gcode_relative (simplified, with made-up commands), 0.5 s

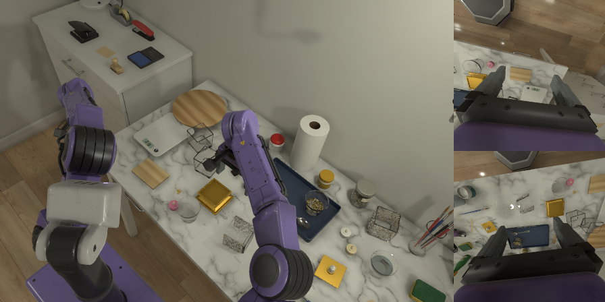R 484 48 1139, 0 0 -100, 0 100 0, 94. L 319 490 1065, 0 0 -100, 0 100 0, 94. Base. Camera 16 -289 1954, 50 40 -77, 67 -74 5

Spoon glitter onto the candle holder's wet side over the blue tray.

T1 G91 G1 X0.0 Y0.5 Z-0.3
M100 (base) 128.9 6.6 6.2
